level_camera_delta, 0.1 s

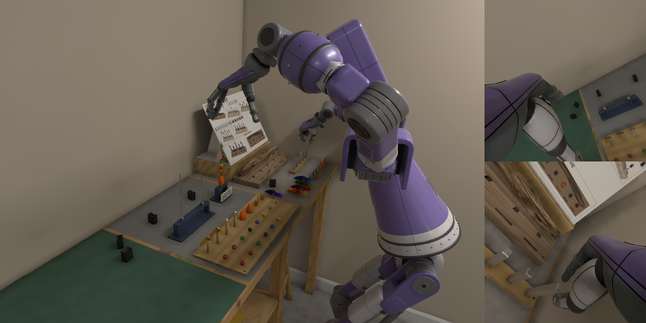R 357 596 1753, 16 94 30, -88 0 47, 11, tips 15 28 125, 15 65 125, 6 43 75, -10 40 66. L -14 247 913, 0 100 0, 94 0 -33, 96, tips 15 12 123, 21 -106 124, 4 -106 125, -13 -107 122. Base. Camera 711, 1 38 92, 100 -3 0

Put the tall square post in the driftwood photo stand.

R501517501500500500499t500500500i500500500m500500500r500500500 L500501500500500500500 B500500500
